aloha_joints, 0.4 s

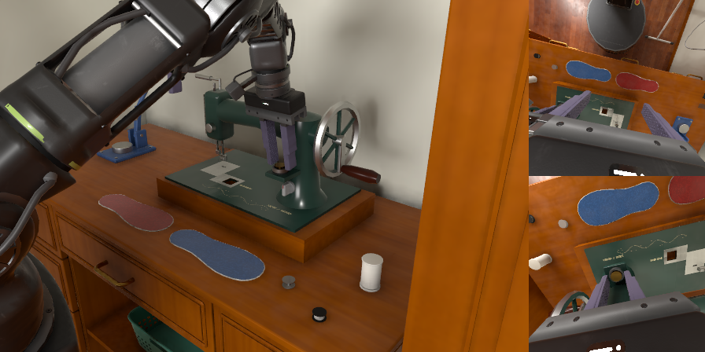R joints 0 52 27 69 -49 66 37, 655 -71 161, 17 0 -99, 0 100 0, 33. L joints -44 25 -34 85 -6 78 14, 515 126 313, 0 0 -100, 0 100 0, 110. Torso joints 558. Camera -31 -630 515, 69 61 -40, 66 -75 -1
[-0.774, 0.432, -0.597, 1.486, -0.107, 1.367, 0.237, 1.00, 0.006, 0.910, 0.480, 1.212, -0.847, 1.160, 0.647, 0.30, 0.558]

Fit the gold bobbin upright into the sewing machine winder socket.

[-0.775, 0.432, -0.597, 1.487, -0.107, 1.367, 0.238, 1.00, -0.002, 0.893, 0.485, 1.200, -0.834, 1.186, 0.638, 0.30, 0.558]
